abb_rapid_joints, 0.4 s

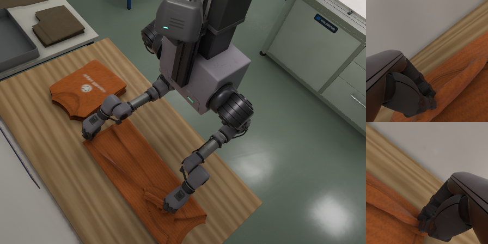R joints -24 -3 110 -1 -35 -2, 383 -254 35, 25 0 -97, 97 0 25, 0, tips 13 38 124, 21 49 125, 5 52 126, -11 47 122, -28 49 110. L joints -38 -5 122 0 -32 -4, 301 254 57, 25 0 -97, -97 0 -25, 0, tips 14 -38 125, 21 -51 126, 5 -49 127, -11 -47 122, -28 -48 109. Torso joints 554. Base. Camera 649 446 1362, -45 -31 -84, -75 65 16
T_ROB_R: MoveAbsJ [-23.8,-3.3,110.3,-1.2,-35.2,-2.3], vmax, fine, tool0;
T_ROB_R: g_MoveTo 0.0;
T_ROB_R: Set_thumb [12.9,38.3,124.3];
T_ROB_R: Set_index [20.6,49.3,125.3];
T_ROB_R: Set_middle [5.0,51.8,126.2];
T_ROB_R: Set_ring [-10.8,47.3,121.7];
T_ROB_R: Set_little [-28.4,48.8,109.6];
T_ROB_L: MoveAbsJ [-38.3,-4.8,122.0,-0.3,-32.4,-4.3], vmax, fine, tool0;
T_ROB_L: g_MoveTo 0.0;
T_ROB_L: Set_thumb [14.5,-38.4,125.2];
T_ROB_L: Set_index [20.8,-51.5,126.0];
T_ROB_L: Set_middle [5.0,-49.1,126.6];
T_ROB_L: Set_ring [-10.7,-47.0,122.0];
T_ROB_L: Set_little [-28.3,-48.1,109.3];
Set_torso [553.5];
Set_base [0.0,0.0,0.0];

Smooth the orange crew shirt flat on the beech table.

T_ROB_R: MoveAbsJ [-24.1,-3.1,109.3,-0.9,-33.4,-2.2], vmax, fine, tool0;
T_ROB_R: Set_thumb [20.8,79.1,100.1];
T_ROB_R: Set_index [18.6,25.4,113.2];
T_ROB_R: Set_middle [5.0,38.7,119.2];
T_ROB_R: Set_ring [-10.4,47.7,122.0];
T_ROB_R: Set_little [-28.8,49.5,109.5];
T_ROB_L: MoveAbsJ [-38.3,-4.4,118.4,-0.3,-27.9,-4.0], vmax, fine, tool0;
T_ROB_L: Set_thumb [21.7,-82.4,99.8];
T_ROB_L: Set_index [18.7,-25.8,113.7];
T_ROB_L: Set_middle [5.0,-34.9,118.5];
T_ROB_L: Set_ring [-10.8,-47.3,122.0];
T_ROB_L: Set_little [-28.5,-48.7,109.3];
Set_base [-0.1,0.0,0.0];
